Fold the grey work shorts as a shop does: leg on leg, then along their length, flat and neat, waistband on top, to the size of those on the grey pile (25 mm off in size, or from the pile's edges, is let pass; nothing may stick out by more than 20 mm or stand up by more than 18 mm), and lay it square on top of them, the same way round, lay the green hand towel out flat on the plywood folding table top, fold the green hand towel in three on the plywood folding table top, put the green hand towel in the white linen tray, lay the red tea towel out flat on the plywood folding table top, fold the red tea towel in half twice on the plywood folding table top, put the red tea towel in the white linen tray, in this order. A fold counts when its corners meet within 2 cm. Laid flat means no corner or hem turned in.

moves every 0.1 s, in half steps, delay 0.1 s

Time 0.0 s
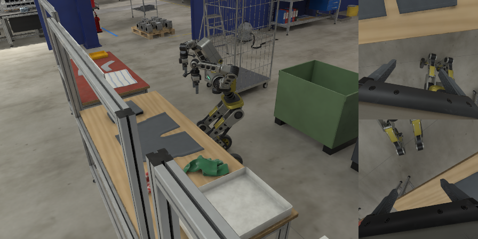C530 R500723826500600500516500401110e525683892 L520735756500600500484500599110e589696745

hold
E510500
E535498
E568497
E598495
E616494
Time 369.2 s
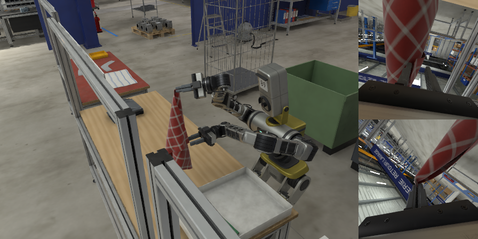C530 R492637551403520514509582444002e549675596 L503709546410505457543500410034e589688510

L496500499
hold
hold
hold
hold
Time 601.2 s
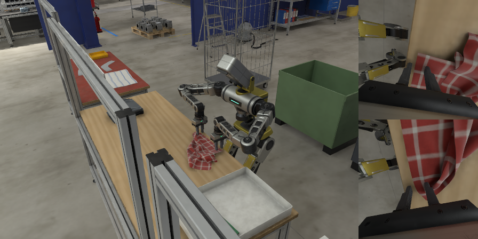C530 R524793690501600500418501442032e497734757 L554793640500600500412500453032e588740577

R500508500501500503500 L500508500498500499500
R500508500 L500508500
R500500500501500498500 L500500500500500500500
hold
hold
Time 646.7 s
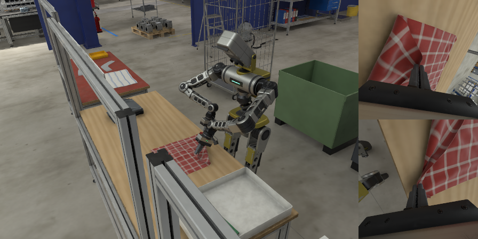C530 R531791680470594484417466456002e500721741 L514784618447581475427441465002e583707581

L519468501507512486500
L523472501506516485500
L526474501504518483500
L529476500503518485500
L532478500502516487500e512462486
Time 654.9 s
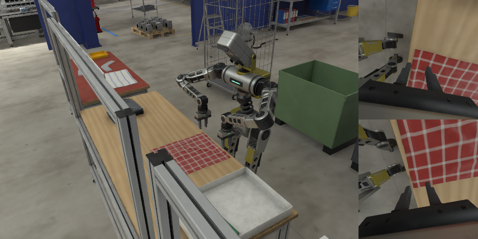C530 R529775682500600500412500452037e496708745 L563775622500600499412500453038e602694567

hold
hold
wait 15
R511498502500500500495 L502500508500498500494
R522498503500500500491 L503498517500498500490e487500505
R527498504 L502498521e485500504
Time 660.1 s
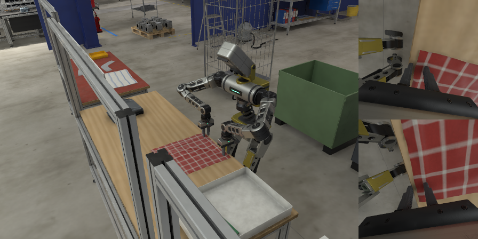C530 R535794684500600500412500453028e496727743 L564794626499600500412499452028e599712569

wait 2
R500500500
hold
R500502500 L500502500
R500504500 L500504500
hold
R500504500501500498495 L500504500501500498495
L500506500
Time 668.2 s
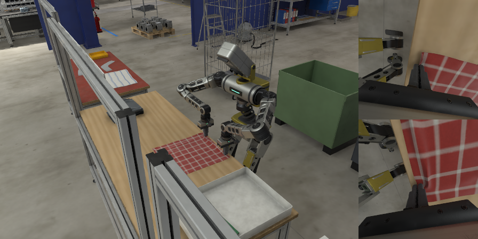C530 R534793683501600500412501452002e496727743 L563793626500600501412500452002e599712569

R496466499 L500466500501500496500
R497464501501500498500 L500464500
R499466502502502497500 L500464500501500496500
R498466499502502497500 L502466501
R500466500502500497500 L500466500502500497500
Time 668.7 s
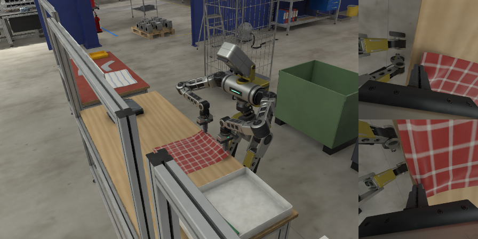C530 R533784683503600501412503453002e495723744 L563784626503600501412504452002e599708568

R500466500502500497500 L502466501502500497500
R502466501502500497500 L502466501501500496500
R502466501503500495500 L502466501502500494500
R502466501503500495500 L502466501503500495500
R502466501503500495500 L503466502503500495500
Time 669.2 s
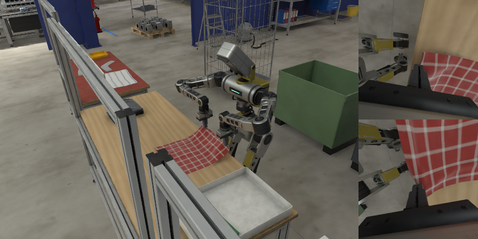C530 R534774683507600503412508453002e493718744 L564774626507600503412508453002e600703567

R503466502503500495500 L503466502503500495500
R503466502503500495500 L503466502502500494500
R505466503 L503466502502500494500e500476500
R506466502502500497500 L503466502503500495500
R506466502503500495500 L503466502502500497500
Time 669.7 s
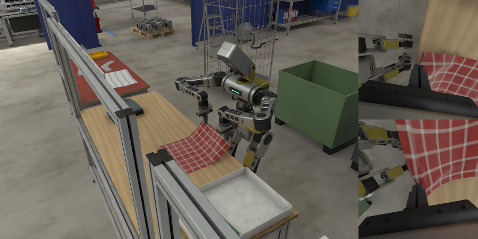C530 R535765684511599506412512453002e492714743 L565765627512599506413513453002e601697567

R503466502505500493500 L504466501502500494500
R503466502502500494500 L505466503502500494500
R503466502502500494500 L505466503503500495500
R505466503503500495500 L505466503503500495500
R506466502503500495500 L504466501503498495500
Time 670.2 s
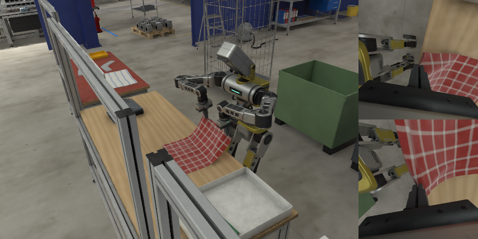C530 R536755685516598508413518454002e492710742 L566755628516598508413518453002e602693567

R506466502503500495500e497478493 L503466502503500495500
R505466503503500495500 L505466503502500494500
R505466503503500495500 L505466503502500494500
R505466503503500495500 L505466503503500495500
R506466502503500495500 L505466503503500495500
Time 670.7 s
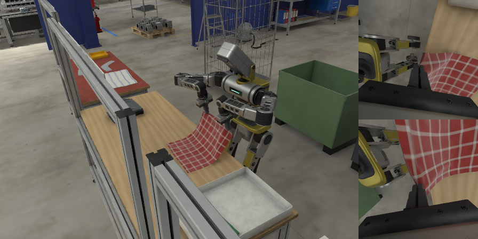C530 R537745685520597511414523454002e491705741 L567745628521597511415524454002e602689568

R506466502503500495500 L508466503502500494500
R505466503502500494500 L507466505502500494500e502476504
R507468505502500494500 L505468503503500495500e502480504
R505480503502500497500 L503480502502500497500
hold
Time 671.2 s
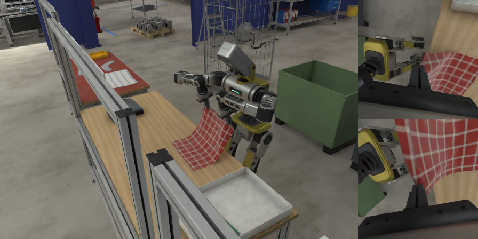C530 R539736686525596513415528455002e491701740 L569736629526596513416529454002e603684569

hold
hold
hold
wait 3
R503494502501498498500 L505494503501500498500
R506490502502498497500 L511488505502498497500
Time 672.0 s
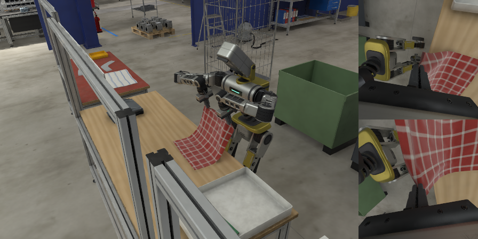C530 R539736686525596514415529455002e491700740 L569736629526596513416529454002e603684569

R508488503503498495500 L514486507502498497500
R508488506503498495500 L514488507502498497500
R508486506501498496500 L514488507503498495500
R508486503501498496500 L513488506503498495500
R508488503503498495500 L513486506502498497500
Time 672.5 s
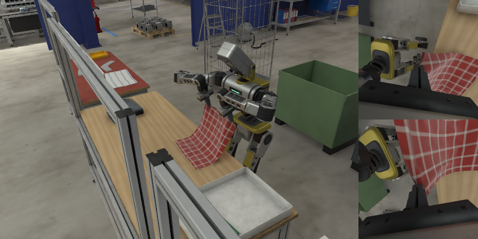C530 R541733687529594516417533454002e491699739 L572733631529594516418533454002e604683568

R507488505503498495500 L514486507502498497500
R508488506503498495500 L514488507503498495500
R507488505502498497500 L512490508
R504492501501498498500 L507492505
L503498502499500497500
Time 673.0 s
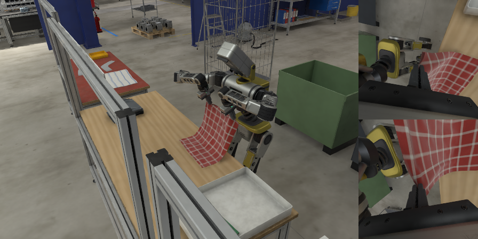C530 R543729688532593519420537453002e491698738 L576729633532593519420537453002e605682568

hold
L500500500
hold
hold
hold
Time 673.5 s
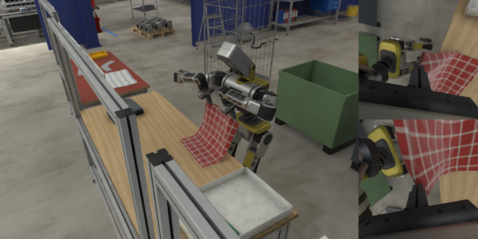C530 R543729688532593519420537453002e491698738 L576729633533593518420538453002e605682568

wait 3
R498502506 L500498507503498499500
R495502514501498498500 L501496516
R493502514501496498500 L502496518501496498500
R494502513 L502496518502496497500
R494502513501498498500 L502496518
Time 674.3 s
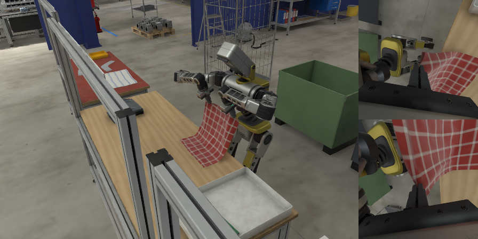C530 R542729691533592520421538452002e491699740 L577728637533592520422539452002e604682569

R494502513501496498500 L503496517501498498500
L500498510501498498500
R501500503
hold
hold
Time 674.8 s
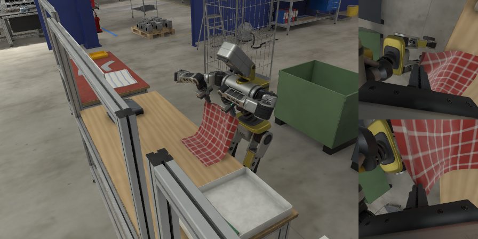C530 R542730693533592521422539451002e491699743 L577728639534591522423541451002e602681570

hold
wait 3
R499510497500502500500 L496510495499502502500
R501518496500504500500 L492522490
R498522496500506500500 L491528489499504502500
R496520495499506502500 L489528488499504502500
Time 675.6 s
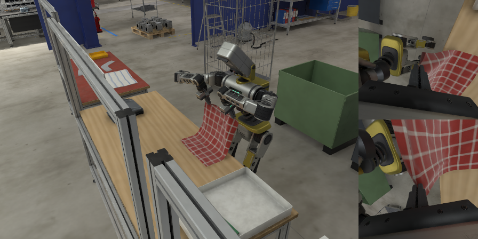C530 R542732692533592520421539452002e491700743 L576731638534592521422540452002e602683570

R497520493499504502500 L489526488499504502500
R497522493499504502500 L489526488499506502500
R495522494499504502500 L486524488498506503500e497502501
R493522493500504500500 L485524487
R491522492500504500500e502502501 L485524487
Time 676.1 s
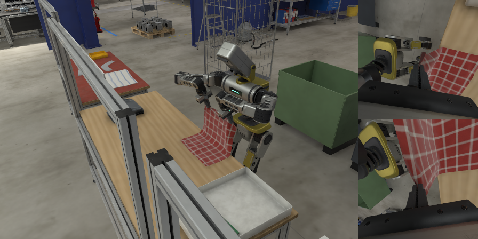C530 R540738690533593518419538455002e492704744 L572738635533593518419538455002e601686569

R488522489e501506498 L485524487
R485520487e499512497 L485522487
R483520486e500508493 L485520487
R482520488 L483518486
R482520488 L483518486
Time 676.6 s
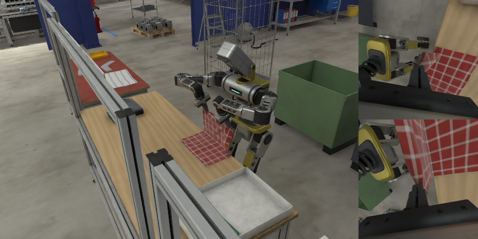C530 R536744687533593518418538457002e492706743 L568744631533593518419538455002e600689569

R480518486 L482518488
R480518486501500498500 L482520488501502498500
R482518488 L482518488
R480518486501500498500 L480518486499500497500
R480518486502500497500 L480518486501500496500
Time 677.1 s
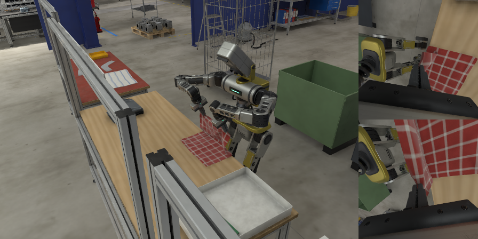C530 R531749683534592518419539457002e492708742 L563749627534592519419539456002e598692569

R479518488 L480516486
R479516488501500498500 L480516486501500498500
R479516488501500498500 L479516488501500498500
R479518488502500497500 L479518488501500498500
R480518486 L480518486502500497500
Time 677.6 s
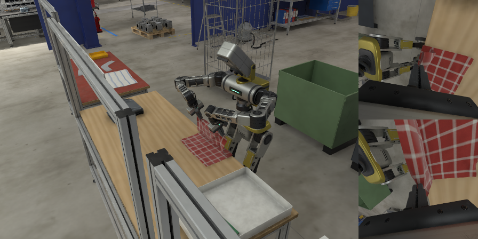C530 R525754680537591520420542457002e491711740 L557754624537591520420542457002e595695570

R480518486499500497500 L480518486
R481518489 L479518488501500498500
R480518491502500497500 L480518491501500498500
R481520489 L481520489501500496500
R481520489501500498500 L481520489
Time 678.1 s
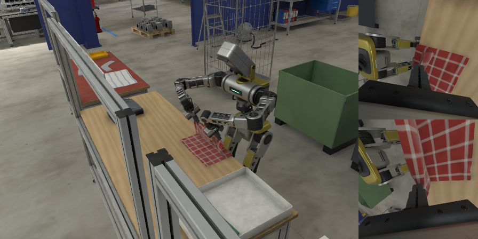C530 R520759677540589521421545458002e491714737 L552759621539590521421545458002e592699572

R480520491501500498500 L481520489501500498500
R482520490502500497500 L482520490502500497500
R482520490 L482520490
R481522489501500498500 L482522490501500498500
R481522489502500497500 L482522490502500497500
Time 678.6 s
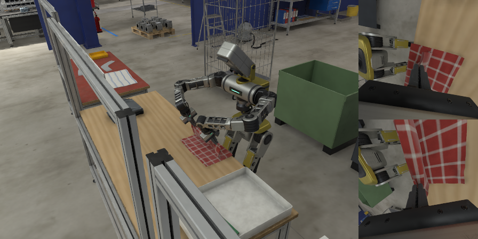C530 R515765674542588522422547459002e492716734 L546765618542588523423547458002e587702574

R482520490 L482522490
R481520492502500497500 L482522490501500498500
R484522491 L482520490502500497500
R482522490499500497500 L481520489
R482522490499500497500 L482522490499500497500
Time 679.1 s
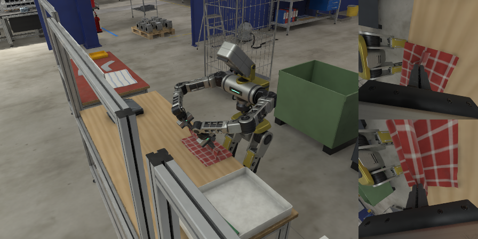C530 R510771671545586524424551460002e492719730 L541771615544586525424551459002e583706577

R482522490502500497500 L484522491499500497500
R482522490 L482522490501500498500
R482522490501500498500 L482524490501500498500
R484522491501500498500 L482524490502500497500
R483522493501500498500 L482522490
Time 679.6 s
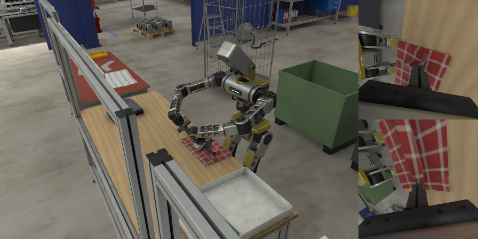C530 R505777668547585525425553460002e493721725 L536777612547585525425553460002e579710581

R482522490501500498500 L485522490501500498500
R482524490501500498500 L484522491501500498500
R484524491502498497500 L484522491501500498500
R485522494 L486522493499500497500
R491512496 L492514494
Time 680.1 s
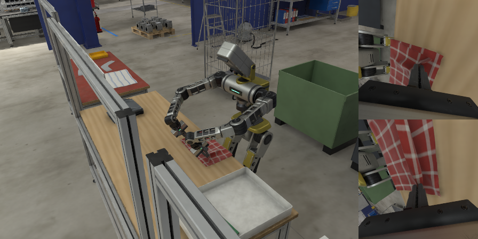C530 R500784666549583527427556461002e494724719 L532783610549583527427555460002e574715587

R497504498 L497504498500500500500
hold
hold
hold
R498504499 L497504498
R495508497501500498500 L493510495
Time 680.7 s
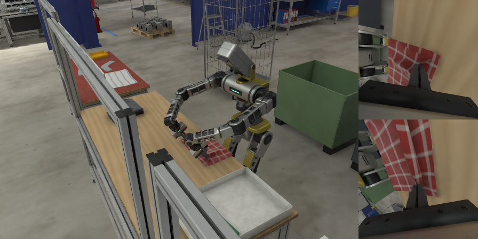C530 R499785666549583527427556461002e494724718 L531784609549583527427556460002e572716589

R493512495 L493512495
R493512495 L493512493
R496510495 L493512493
R495510497501500498500 L493512495
R492512497 L493512495
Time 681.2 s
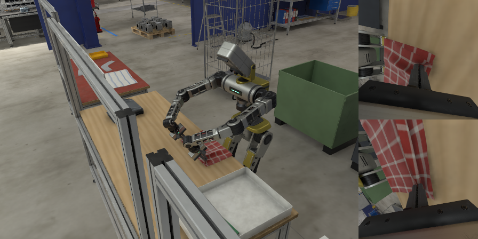C530 R498788664550582527428557461002e495725715 L529788608549583527427556460002e570718592

R493512495 L493512495501502498500
R493512495 L495512494
R494512498 L495512497
R496508499
hold
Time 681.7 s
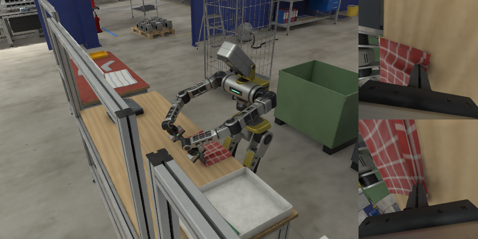C530 R496791663551582527428557461002e496727712 L527791607550583527427556461002e568721596

hold
R509488504499500502500 L506488502497498501500
R517474507 L514474505
R520468509498500503500 L517468507498498503500
R520468509498500503500 L516470509499498504500
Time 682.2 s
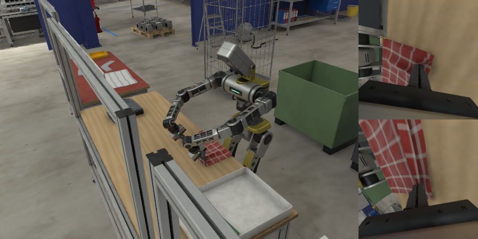C530 R498787664550583527427556461002e495726715 L529787607549583526427555460002e570719592

R518470510498500503500 L518470510499496502500
R518470510 L518470510499496502500
R522472510501500503500 L519470508
R522472510501500503500 L520472509499498502500
R521472512499500502500 L521472512499498502500
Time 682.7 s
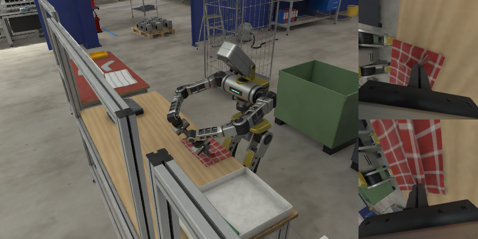C530 R503780667547585525426553460002e493723722 L534780610546585526427553457002e577713583

R523472513498500503500 L519472511499498502500e518476481
R523474513498500503500 L519474511499498502500
R523474513499500502500 L521474512498498503500
R524474511499500502500 L524476511
R525476513499500502500 L524476511499498502500
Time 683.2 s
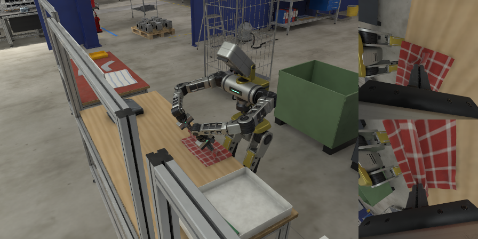C530 R510772670544587524424550459002e492720729 L540772613543587525426550455002e582707578

R525476513499500502500 L523476513499498504500
R523476513498500503500 L523474513499498504500
R524476514498500503500 L523476513499498502500
R524476514 L523476513499498502500
R525476513501500503500e497484512 L523476513498498503500
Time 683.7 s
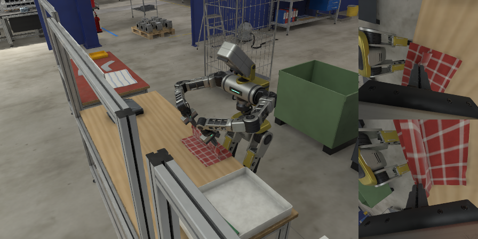C530 R516766674542588522422547458002e492717734 L546766616540588525425547453002e588703573

R525476513499500504500 L525476513
R524476514498500503500 L525476513499498502500
R524476514 L523476513498498503500
R525478513499500502500 L524478514e517478492
R525478513 L525478513499500502500e517480492
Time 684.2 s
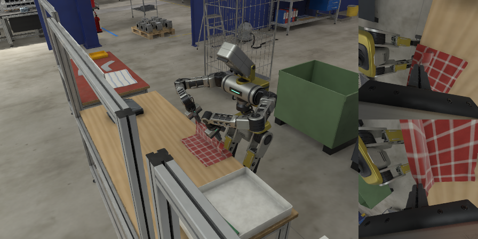C530 R524758678539590521421544458002e491714737 L553758621536590524425543450002e594699570

R526476515499500502500 L525476513499498502500
R524476514498500503500 L526476515499498502500
R525478513 L526478515499500502500
R525478513 L525478513
R525478513501500503500 L527478514499500502500
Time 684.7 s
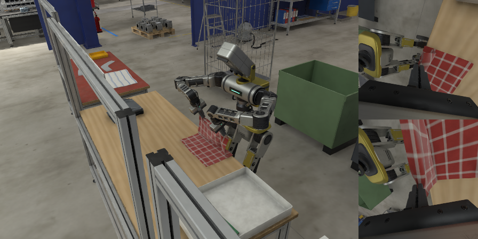C530 R530753681537591519420542457002e491711740 L560753624535591523424541449002e598695569

R526478515 L526478515
R526478515499500502500 L526478515499498502500
R523480513 L524480514
R514488507 L516488509
hold
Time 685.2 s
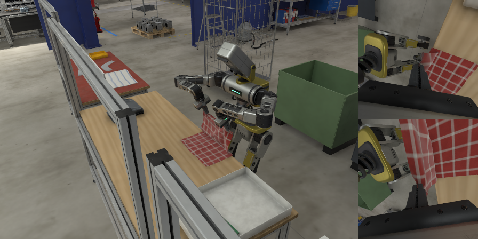C530 R538746685535592519419540457002e491708741 L568746628533592522424540448002e602692567

hold
R502498501 L502498501
R513490506499500502500 L511490505499500502500
R519484511 L519484511
R518486510498500503500 L519486511498498503500
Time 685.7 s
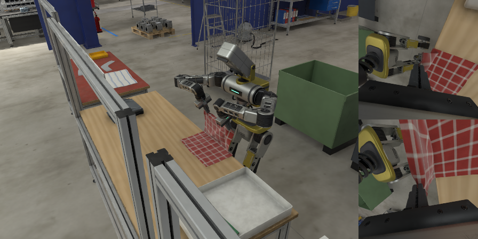C530 R540745686535592518419539457002e491708741 L569745629532592522424539448002e603691567

R511494505 L511494505
R497508498499500502500 L495508497
R484520491 L481520489
R478524490 L475524487
R476524489 L473524486
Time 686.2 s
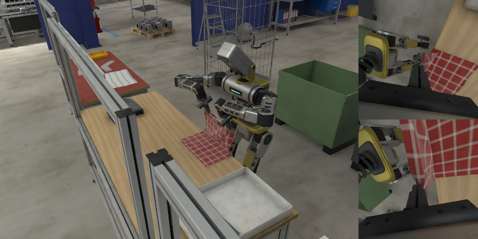C530 R539746686533593517418538456002e491708741 L569746629531593521424538447002e604691567

R476524486501500498500 L476524486501500498500e488506504
R476524486502500497500 L474524485
R475522487502500497500 L474522485501500498500
R473520486502500497500 L473520486502500497500
R474520485502500497500 L473520486502500497500
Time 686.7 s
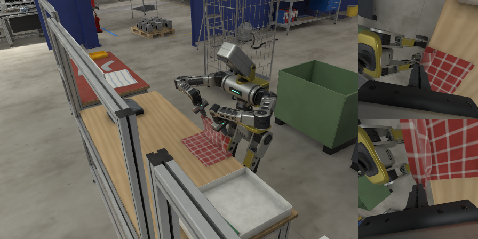C530 R533752683536591519419540457002e492711741 L562753625533592522425540448002e600694568

R474522485 L474522485502500497500
R473522486501498498500 L476522486502500497500
R475522487502500497500 L476522486
R475522487502500497500 L476522486501500498500
R475524487502500497500 L475524487502500497500
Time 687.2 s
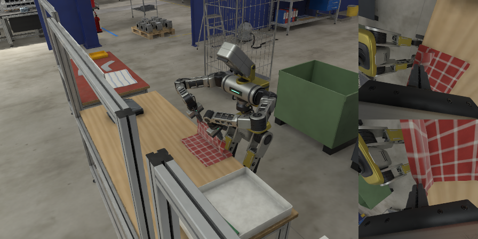C530 R525759679539590521421544458002e492714738 L554759621536590524426543449002e596698569

R476524486502500497500 L475524487502500497500
R477524487501500496500 L477524487502500497500
R477526487501500496500 L477526487502500497500
R477526487 L477526487502500497500
R476526489501500498500 L477526487502500497500
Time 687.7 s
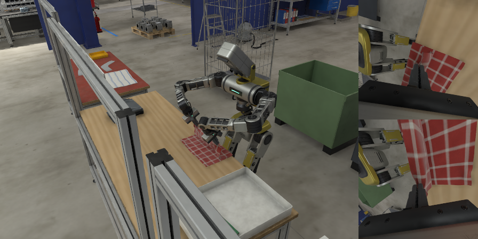C530 R519765675542588522423548458002e492717735 L548766617539588527427547450002e591703572

R476526489502500497500 L479526488502500497500
R477526487502500497500 L479526488502500497500
R477526487502500497500e499500480 L477526487
R476526489502500497500e501504481 L477526487501500498500
R476526489502500497500e502510482 L478526490502500497500
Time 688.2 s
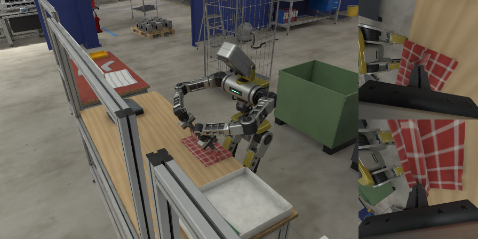C530 R512773671545586524425551459002e492719730 L541773614542586529429551451002e585707575

R479528488 L479526488502500497500
R479528488501500498500 L479528488502500497500
R479526488502500497500 L479528488
R478526490502500497500 L479528488501500498500
R479528488501500498500 L479526488501500496500
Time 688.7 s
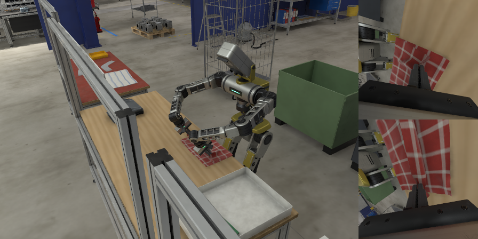C530 R506780668548584526426555460002e493722724 L536780611544584531430554452002e580713581

R479526488501500498500 L481524489501500496500
R487516494 L487516494
hold
hold
hold
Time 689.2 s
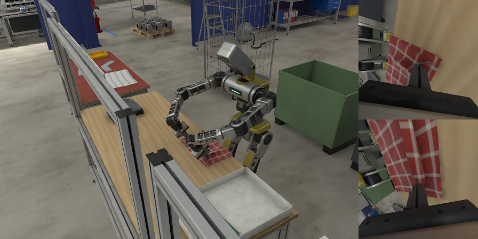C530 R503785666549583527427556461002e494724720 L532785609546583531432556453002e575716586

R495504497501500498500 L498504499
R491508496501500496500 L497508498501502498500
R489510495501500496500 L495512497503504499500
R489510495502500497500 L494512498503504499500
R492512494502500497500 L495510497
